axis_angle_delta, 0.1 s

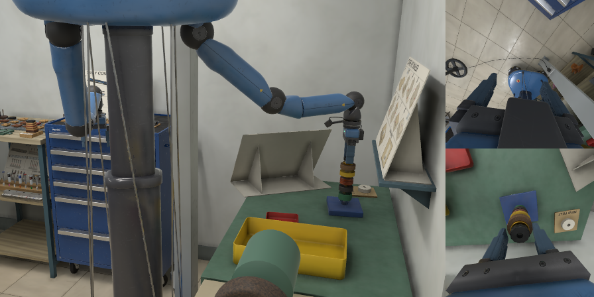R 122 -809 1038, -1 0 -100, 96 -26 -1, 53. L 523 199 1006, 0 0 -100, 0 -100 0, 94. Base. Camera -1531 -89 1568, 95 -13 -28, -13 -99 2

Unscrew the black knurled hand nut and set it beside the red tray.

right position: 0.0 0.0 0.0; gripper: 2.8
left position: 0.0 0.0 0.0
base: 0.0 0.0 0.0
